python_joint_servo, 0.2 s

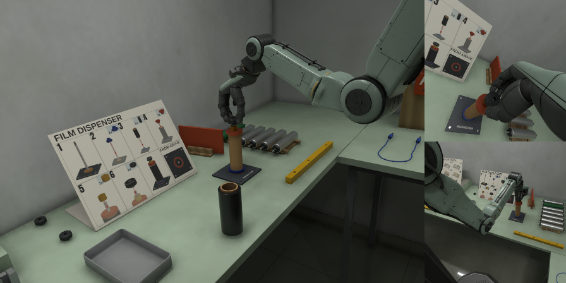R joints -35 19 94 -1 -76 2, 581 368 212, 0 0 -100, 84 54 0, 35, tips 19 27 149, 31 82 151, 9 81 151, -13 49 79. Torso joints 801. Camera -444 449 538, 93 0 -37, -3 -100 -8
arm.servo_j([-0.609, 0.334, 1.639, -0.022, -1.328, 0.033])
arm.gripper.move(0.035)
arm.move_thumb(0.019, 0.027, 0.149)
arm.move_index(0.031, 0.082, 0.151)
arm.move_middle(0.009, 0.081, 0.151)
arm.move_ring(-0.013, 0.049, 0.079)
torso.move(0.801)

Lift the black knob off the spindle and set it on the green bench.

arm.servo_j([-0.609, 0.332, 1.640, -0.022, -1.329, 0.033])
arm.gripper.move(0.018)
arm.move_thumb(0.022, 0.055, 0.141)
arm.move_index(0.029, 0.069, 0.147)
arm.move_middle(0.008, 0.071, 0.145)
arm.move_ring(-0.013, 0.049, 0.075)
